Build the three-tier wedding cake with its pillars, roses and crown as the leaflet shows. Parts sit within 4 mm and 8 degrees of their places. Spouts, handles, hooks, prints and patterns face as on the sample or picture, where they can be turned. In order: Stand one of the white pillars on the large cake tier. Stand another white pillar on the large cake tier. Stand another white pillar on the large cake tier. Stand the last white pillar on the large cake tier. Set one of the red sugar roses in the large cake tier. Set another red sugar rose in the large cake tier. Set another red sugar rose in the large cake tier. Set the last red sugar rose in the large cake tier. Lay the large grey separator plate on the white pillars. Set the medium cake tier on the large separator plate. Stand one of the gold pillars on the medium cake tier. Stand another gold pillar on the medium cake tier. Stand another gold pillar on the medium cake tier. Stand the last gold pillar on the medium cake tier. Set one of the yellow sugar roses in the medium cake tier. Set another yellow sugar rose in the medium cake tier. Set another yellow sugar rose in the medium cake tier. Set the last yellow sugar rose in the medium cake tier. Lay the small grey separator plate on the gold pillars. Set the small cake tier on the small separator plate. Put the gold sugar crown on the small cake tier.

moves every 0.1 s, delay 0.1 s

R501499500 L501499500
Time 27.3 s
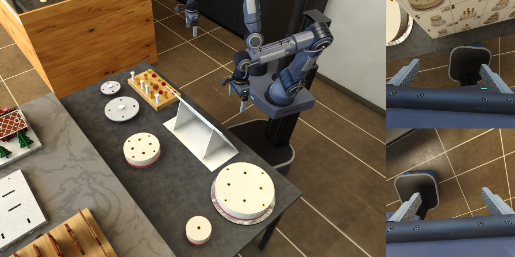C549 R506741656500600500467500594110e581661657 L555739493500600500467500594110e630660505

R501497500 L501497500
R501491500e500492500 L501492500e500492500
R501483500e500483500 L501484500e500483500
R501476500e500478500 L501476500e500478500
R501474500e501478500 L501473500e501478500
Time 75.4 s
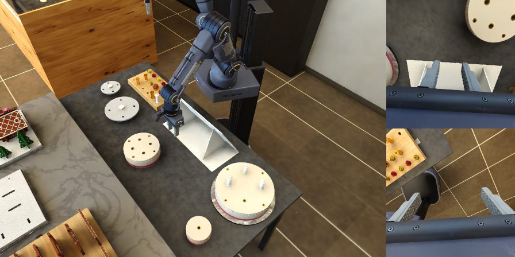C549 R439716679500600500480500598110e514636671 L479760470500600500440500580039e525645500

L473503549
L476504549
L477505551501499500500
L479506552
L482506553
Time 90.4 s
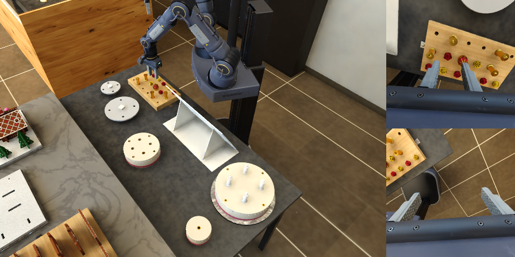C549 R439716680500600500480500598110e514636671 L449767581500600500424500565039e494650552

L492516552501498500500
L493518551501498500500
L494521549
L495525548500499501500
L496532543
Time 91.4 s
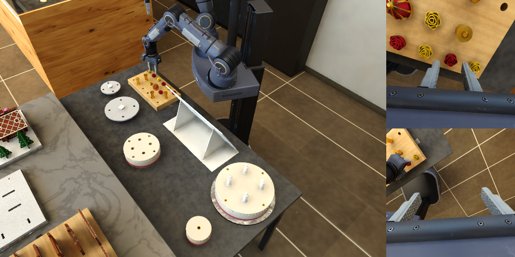C549 R439716680500600500480500598110e514636671 L444796625500600500420500561039e484681587

L500511499500500501500
L501503499
hold
hold
hold
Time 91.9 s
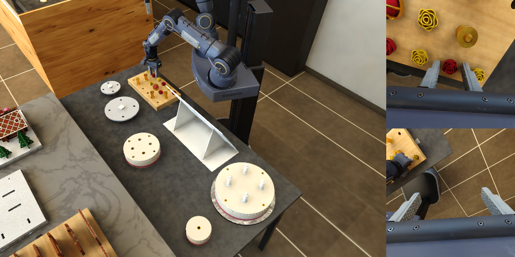C549 R439716680500600500480500598110e514636671 L444802625500600500420500560039e483685588

hold
L501499498
hold
hold
L501499499
hold
hold
L501499500500500500480
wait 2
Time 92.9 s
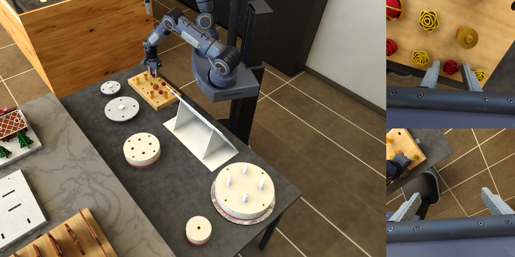C549 R439716680500600500480500598110e514636671 L444801625500600500420500560039e483685588

hold
hold
hold
L501495499500500500492
L501487499
L501478499
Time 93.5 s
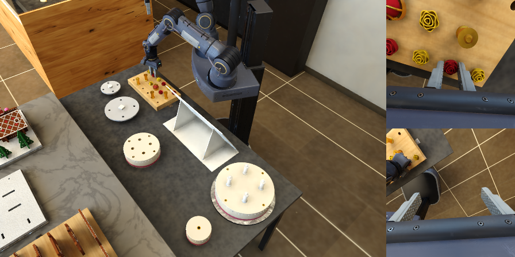C549 R439716680500600500480500598110e514636671 L444800625500600500420500560025e483685588

L502472499
L501470494e504479488
L499469484
L497472469
L497476456
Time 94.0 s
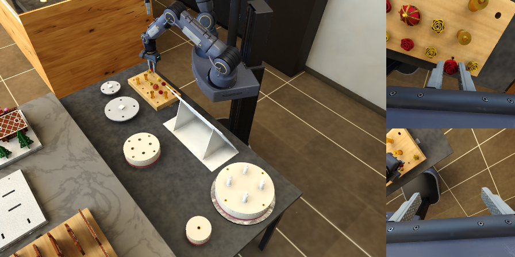C549 R439716680500600500480500598110e514636671 L443786620500600500420500560025e485674583

L497479447
L498482445
L500485444
L502486444
L503487444
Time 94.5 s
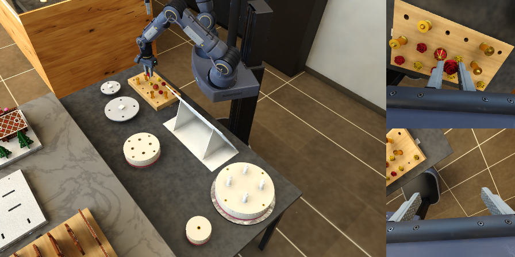C549 R439716679500600500480500598110e514636671 L441776592500600500420500560025e486661564

L504488445500501500500
L506489444
L508489444
L510489443e513489462
L511490444e514490462
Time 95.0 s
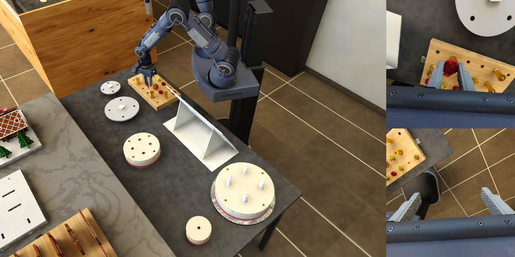C549 R439716679500600500480500598110e514636671 L443770563500600500421500561025e490653545

L513491444
L515491446
L518491446
L520491446
L522492447
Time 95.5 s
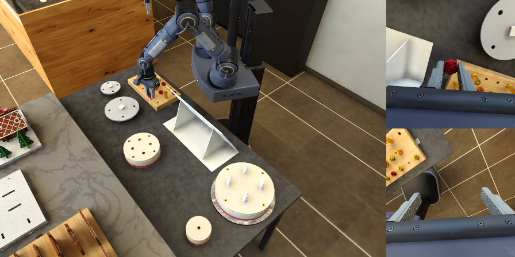C549 R439716679500600500480500598110e514636671 L450765533500600500421500561025e499647526

L524492448
L527493449
L529493450500501500500
L531493451
L533493452
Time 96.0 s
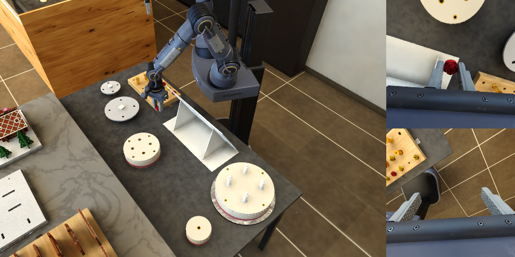C549 R439716679500600500480500598110e514636671 L462762505500600501421499562025e512644512

L534494455
L537495456
L538495458
L540495459
L541496460
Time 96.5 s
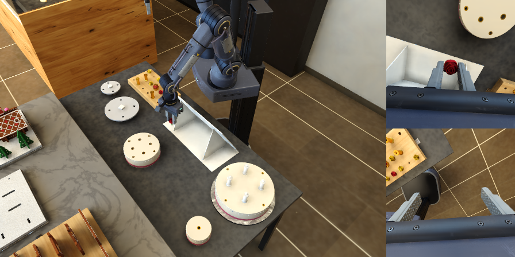C549 R439716679500600500480500598110e514636671 L480759481500600501421499562025e526642505

L542496461
L543497463499501500500
L545498466
L547498467
L548498468
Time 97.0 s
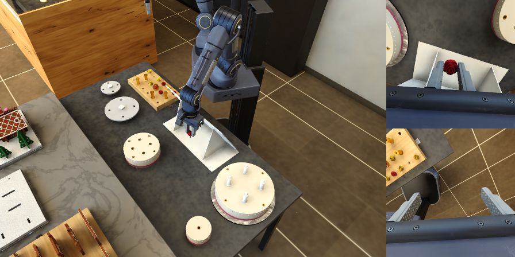C549 R439716679500600500480500598110e514636671 L503757461500600500422500563025e536641502

L550499469
L550500470
L549501473
L551503474
L548506477
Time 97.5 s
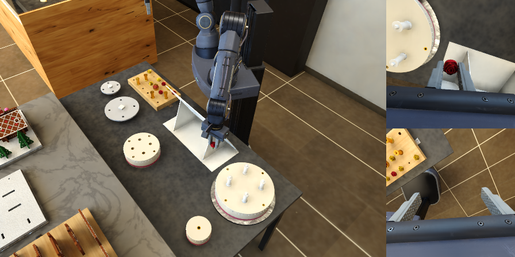C549 R439716679500600500480500598110e514636671 L528758444500600500422500562025e541643498

L543509480
L530517486
L516529494
L505537499500501500500
L501541501
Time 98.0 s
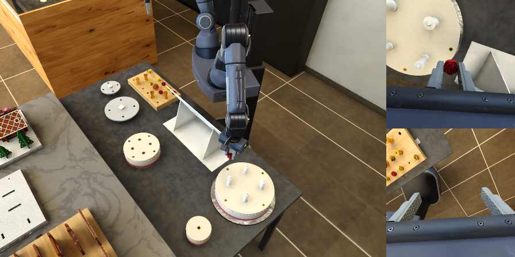C549 R439716679500600500480500598110e514636671 L544768435500600500422500563025e542649489

L500535501
L500527501
L500516500
hold
L501500501
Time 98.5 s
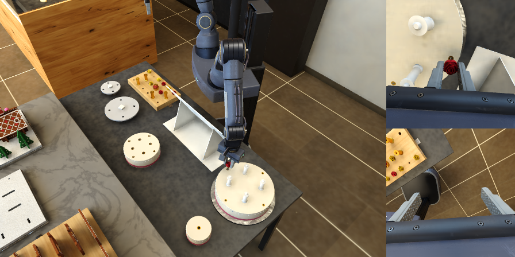C549 R439716679500600500480500598110e514636671 L544783435500600500422500563025e541659479

hold
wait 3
L500500502
hold
hold
hold
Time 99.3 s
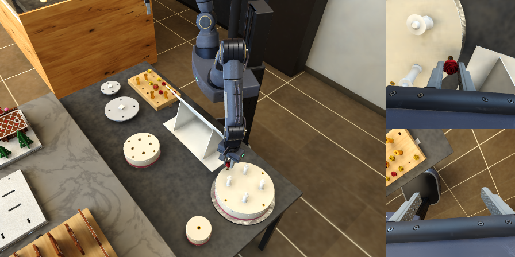C549 R439716679500600500480500598110e514636671 L544783436500600500422500563025e541659479

L501504500
L501509500
L501514501
L500516501
L500515501
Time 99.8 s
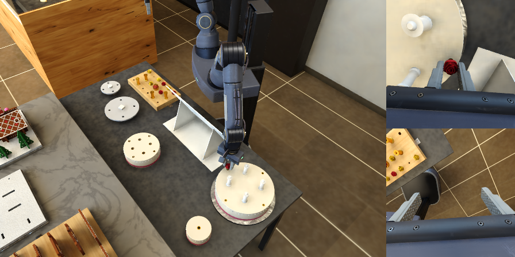C549 R439716679500600500480500598110e514636671 L544787436500600500422500563025e540661477

L500513501
L500508501
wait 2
L501503501500500500511
L501502501500500500514
hold
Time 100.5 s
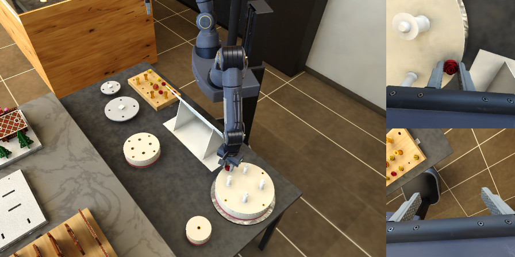C549 R439716679500600500480500598110e514636671 L544791436500600500422500563025e540664475

hold
L500499500
L500497500
L501491500
L501483501
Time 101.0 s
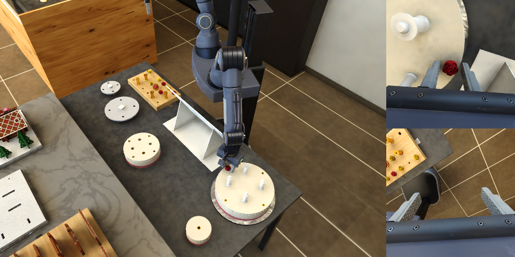C549 R439716679500600500480500598110e514636671 L544791436500600500422500563039e540664475

L501471501
L500462501
L500453501
L500449501
L499457502
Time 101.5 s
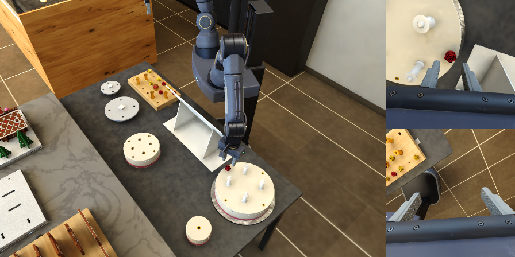C549 R439716679500600500480500598110e514636671 L544775436500600500422500563039e541654484

L494468504
L480480509
L465485515
L455490521
L452492524
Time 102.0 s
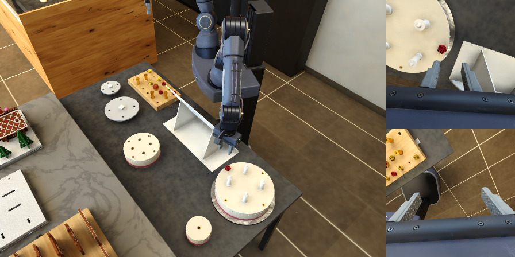C549 R439716679500600500480500598110e514636671 L536759440500600500422500563039e542645495

L450494526500499500500
L452495527
L452495529
L454496531
L455497533
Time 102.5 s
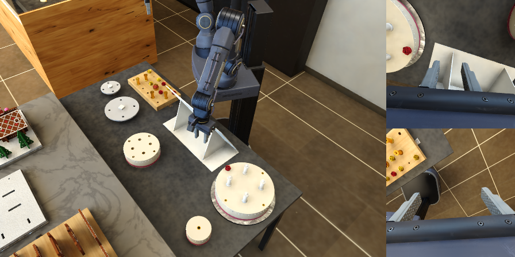C549 R439716679500600500480500598110e514636671 L510756454500600500422501562039e538641501

L457498534
L459498536
L460498538
L462499539
L464500541
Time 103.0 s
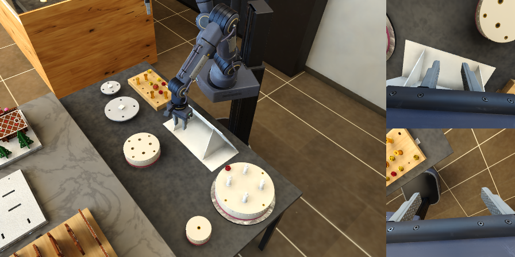C549 R439716679500600500480500598110e514636671 L487755473500600500422501562039e532640505

L466501544501499501500
L467501546
L470502547
L472503549500500500500
L476504549
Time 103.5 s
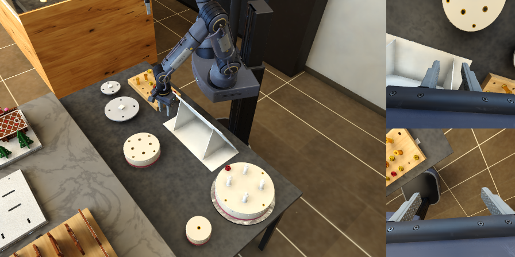C549 R439716679500600500480500598110e514636671 L469756497500600500421500562039e523641509

L478504551e479504513
L481505551500499500500
L484506552
L486506554
L489507555
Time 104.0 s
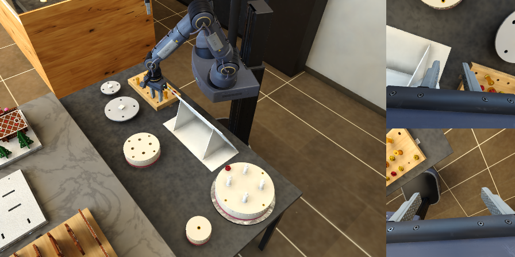C549 R439716679500600500480500598110e514637671 L458758525501600499421501561039e511642518

L492509554
L494510554
L497511553
L499512555
L501514553
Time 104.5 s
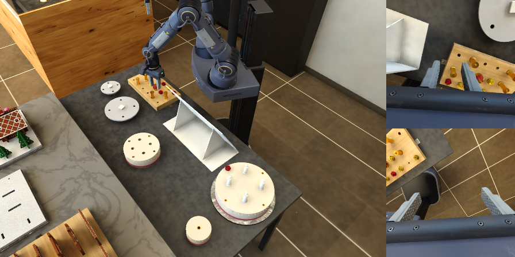C549 R439716679500600500480500598110e514637671 L454764554501600499421501561039e500645534

L503515552501499501500
L504518551
L506520552
L507524550500500500500
L508527546
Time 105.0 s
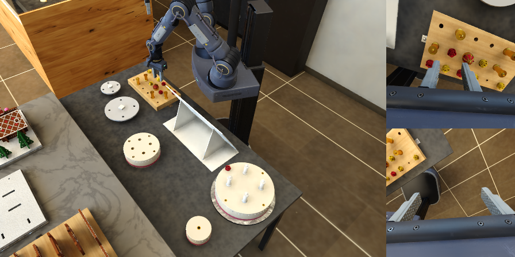C549 R439716680500600500480500598110e514637671 L456773583500600500420500560039e494651555

L508533540
L508539535e485530534
L505540521
L503538510
L502530502
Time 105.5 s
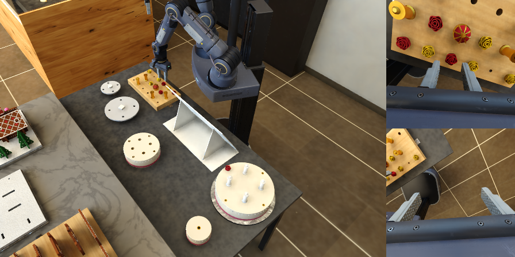C549 R439716680500600500480500598110e514636671 L460792603500600499420501560039e487665575

L501521500
L501511499
hold
hold
hold
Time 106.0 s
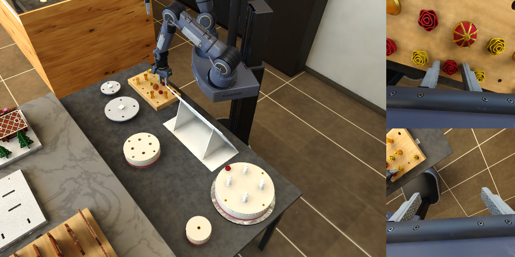C549 R439716680500600500480500598110e514636671 L461802604500600500420500560039e484672579

hold
hold
L501499498
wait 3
L501499500500500500481
hold
hold
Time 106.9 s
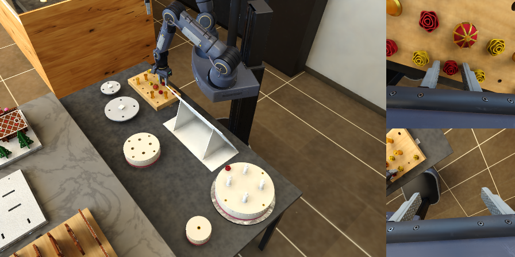C549 R439716680500600500480500598110e514636671 L461802603500600500420500560039e484672578

hold
hold
L501499499500500500491
L501495499
L500488500
L500479500
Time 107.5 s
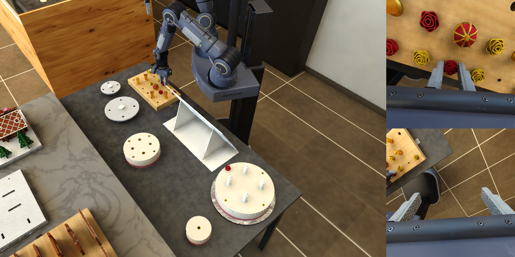C549 R439716680500600500480500598110e514636671 L460800603500600500420500560025e484672578

L501472499
L501466496
L500461491
L499460480
L497461466
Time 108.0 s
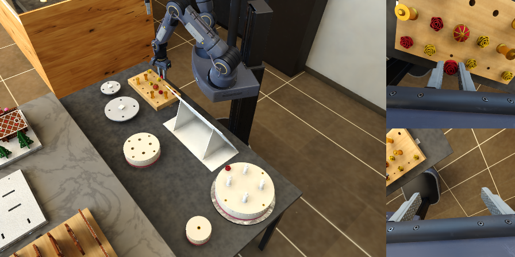C549 R439716680500600500480500598110e514636671 L460783601500600500420500560025e490661572

L496467456
L496472450e510480455
L497477448
L498480447
L499483446
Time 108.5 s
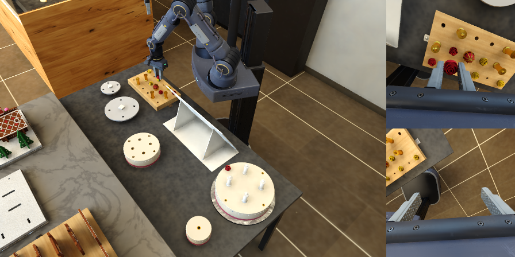C549 R439716679500600500480500598110e514636671 L457768577500600500420500560025e496648550

L501485445
L502486444500501500500
L504488445
L506489445
L508490444
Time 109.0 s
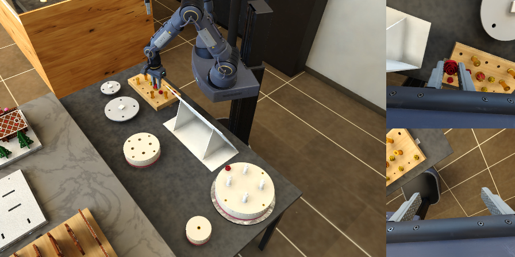C549 R439716679500600500480500598110e514636671 L457761548500600500421500561025e504643531

L510491444
L512493445
L515493446
L517494447
L520495447
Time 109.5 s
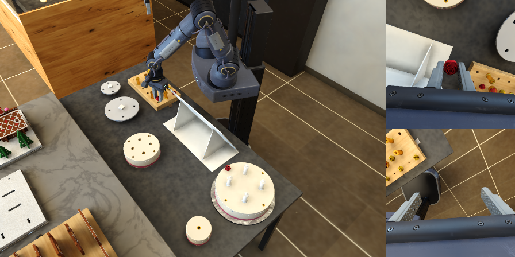C549 R439716679500600500480500598110e514636671 L462756518500600500421500561025e515641517

L522495448
L525496449
L528497451
L530498453
L534498454500501500500
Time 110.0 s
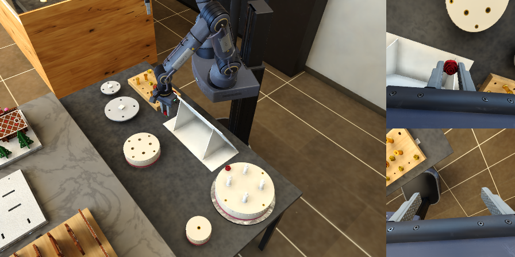C549 R439716679500600500480500598110e514636671 L473755491500600500421500561025e525640508

L537499456
L539500458
L541501460
L543501462
L544501466
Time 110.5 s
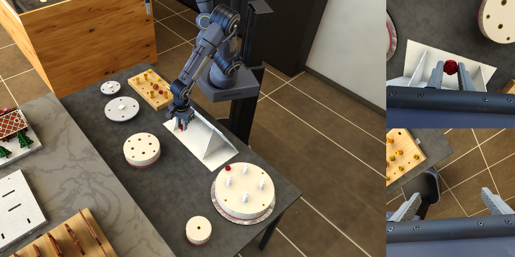C549 R439716679500600500480500598110e514636671 L493755467500600501421500562025e534641504

L546502468
L547503470
L550504471499501500500
L551504475
L553504476
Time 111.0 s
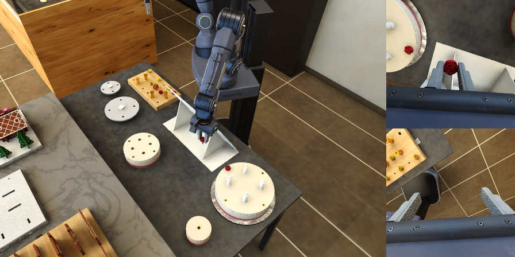C549 R439716679500600500480500598110e514636671 L517757450500600500422500562025e539642500

L552505479
L553506480
L553507483
L554507484
L554508486
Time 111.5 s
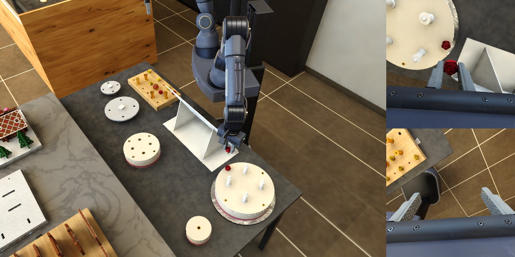C549 R439716679500600500480500598110e514636671 L545760438500600500422500562025e543645494

L554509488
L554511489
L554513490
L550516492
L545519494
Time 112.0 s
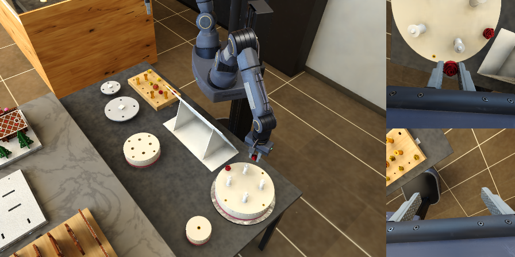C549 R439716679500600500480500598110e514636671 L573766431500600500422500562025e550653484

L531524496
L515528498
L503527500500501500500
L500522501
L500515501
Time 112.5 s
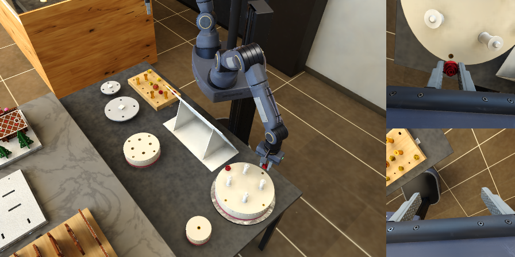C549 R439716679500600500480500598110e514636671 L584780429500600501422499563025e556664475

L500507501
hold
hold
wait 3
L500499502
hold
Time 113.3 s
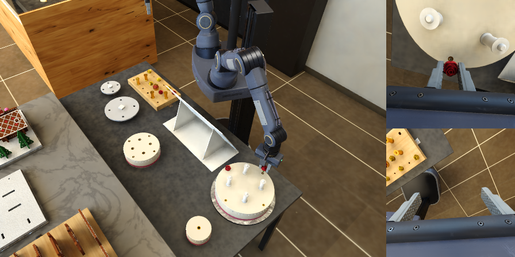C549 R439716679500600500480500598110e514636671 L584783429500600500422500563025e557666474

hold
hold
L501503500
L501507500
L500511500
L500513501
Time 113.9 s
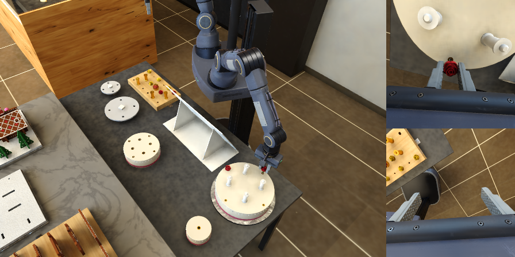C549 R439716679500600500480500598110e514636671 L584785429500600500422500563025e557667473

L501514501
L500514501
L500512501
L500510501
L500506501
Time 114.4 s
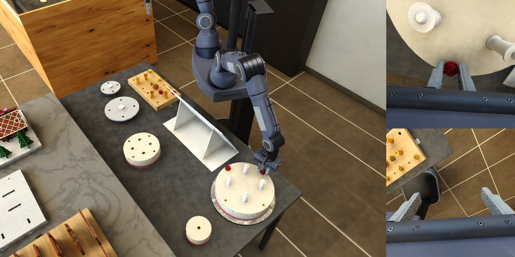C549 R439716679500600500480500598110e514636671 L584791429500600500422500563025e558671470

hold
hold
L500503501500500500511
L500502501500500500514
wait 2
L500501500
L501500499
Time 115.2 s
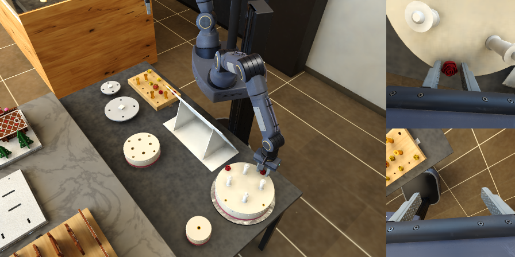C549 R439716679500600500480500598110e514636671 L584792430500600500422500563038e558672470

L501493499
L501484500
L498472501
L493465502
L479462501
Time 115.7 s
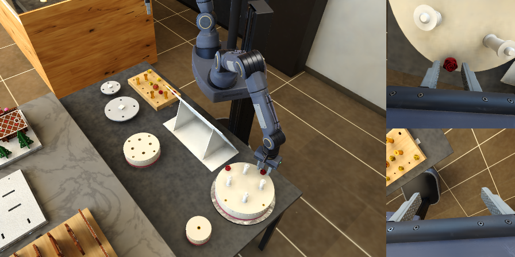C549 R439716679500600500480500598110e514636671 L584786429500600500422500563039e557667473

L465464502
L454469503
L450474505
L447479506500499500500
L448481507
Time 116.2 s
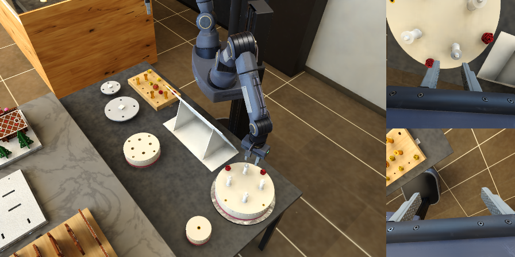C549 R439716679500600500480500598110e514636671 L565768431500600500422500563039e548654483

L447483509
L447485511
L446487512
L447488513
L448489516
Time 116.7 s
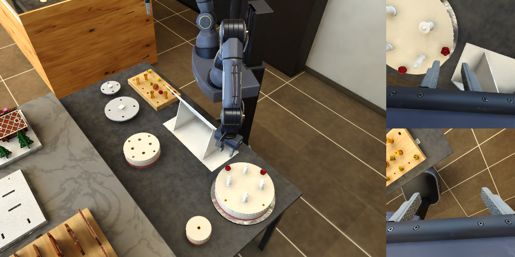C549 R439716679500600500480500598110e514636671 L536760436500600500422500562039e540646493

L448490518
L448490521
L449491524
L451492526
L452493528
